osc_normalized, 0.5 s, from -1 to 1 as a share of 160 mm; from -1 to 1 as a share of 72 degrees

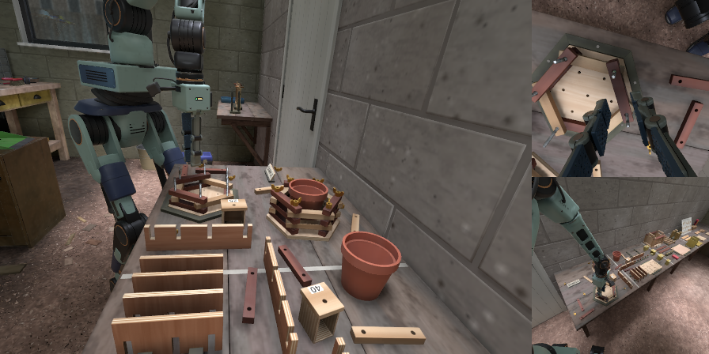R 424 -123 106, 0 0 -100, -93 36 0, 30. Base. Camera 914 -596 334, -45 81 -38, 85 51 8

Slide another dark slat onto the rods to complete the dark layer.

[-0.003, -0.001, 0.217, 0.000, 0.000, 0.000, 0.57, 0.000, 0.000, 0.000]
